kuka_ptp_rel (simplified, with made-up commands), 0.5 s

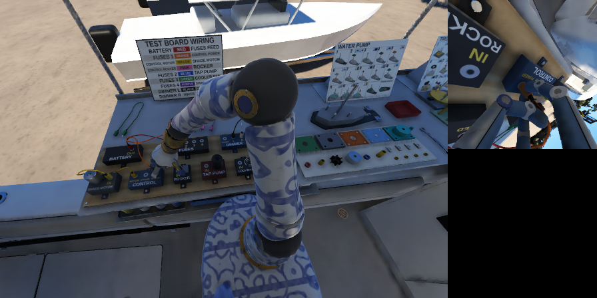R joints -14 22 26 120 41 30 -96, 353 360 61, -7 54 -84, -12 83 54, 22, tips 0 28 101, 12 6 144, -11 10 144. Torso joints 535. Base. Head -8 55. Camera 10 140 649, 57 -8 -82, -14 -99 0

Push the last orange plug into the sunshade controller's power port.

PTP_REL {A1 0.24, A2 -0.34, A3 0.22, A4 0.41, A5 0.29, A6 -0.08, A7 -0.27}
GRIP(34.3)
SET_thumb({thumb_x 0.0, thumb_y -0.1, thumb_z -0.9})
SET_index({index_x 30.1, index_y 10.4, index_z 11.4})
SET_middle({middle_x -29.2, middle_y 13.8, middle_z 10.3})
